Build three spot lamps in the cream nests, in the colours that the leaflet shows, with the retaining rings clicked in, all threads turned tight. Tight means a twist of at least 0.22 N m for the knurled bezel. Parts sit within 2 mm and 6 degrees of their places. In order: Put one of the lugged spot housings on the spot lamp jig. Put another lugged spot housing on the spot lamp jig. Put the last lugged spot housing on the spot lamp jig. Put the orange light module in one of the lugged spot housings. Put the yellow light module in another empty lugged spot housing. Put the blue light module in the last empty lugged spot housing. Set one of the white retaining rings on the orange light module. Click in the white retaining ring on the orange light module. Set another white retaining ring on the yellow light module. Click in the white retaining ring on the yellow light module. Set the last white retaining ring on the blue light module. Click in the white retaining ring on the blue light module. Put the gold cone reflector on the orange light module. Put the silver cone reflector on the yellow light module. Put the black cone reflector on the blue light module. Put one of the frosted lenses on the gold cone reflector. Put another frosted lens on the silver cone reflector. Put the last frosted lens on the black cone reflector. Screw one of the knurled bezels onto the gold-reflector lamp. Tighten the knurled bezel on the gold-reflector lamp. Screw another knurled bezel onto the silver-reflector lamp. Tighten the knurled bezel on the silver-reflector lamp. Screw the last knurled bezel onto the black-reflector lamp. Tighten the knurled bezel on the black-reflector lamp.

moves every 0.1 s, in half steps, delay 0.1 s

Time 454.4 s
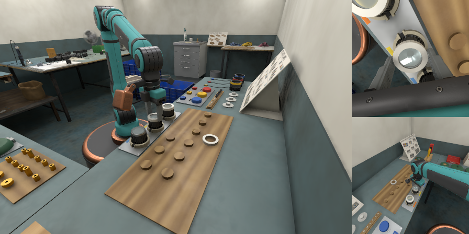C530 R478587404500600499557499418059

R500498502500594500500
R500498502502584500500
R500498502500580500500
R500498502500578500500
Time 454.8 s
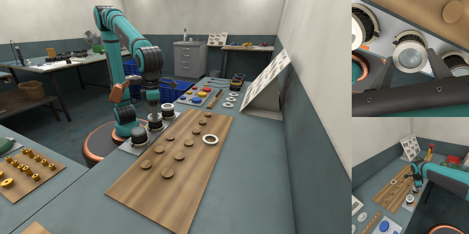C530 R478587404499600499508499400059

R500498502500560498500
R500498502500538498500
hold
hold
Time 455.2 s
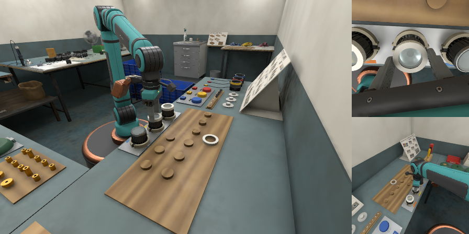C530 R478587404500600500478500403059

hold
hold
R500498502500500500510
hold
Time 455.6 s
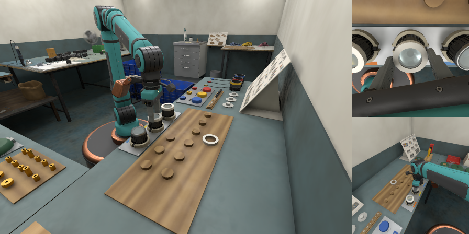C530 R478587404500600500476500403065

hold
hold
R498496502500498500500
R498498502500464500500
R498498502500418500500
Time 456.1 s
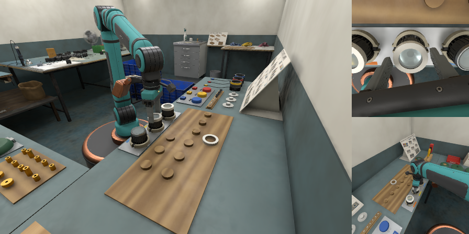C530 R479587404499600500479500402069

R498498502500378498500
R500498502500356498500
R500496502500348498500
R499496504498344500500
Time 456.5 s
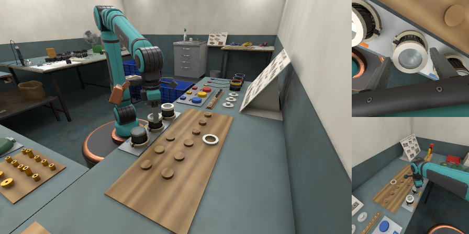C530 R479587404500600500544500410069

R497496504498344500500
R497498504498344500500
R498498502500344500500
R498498502500344498500
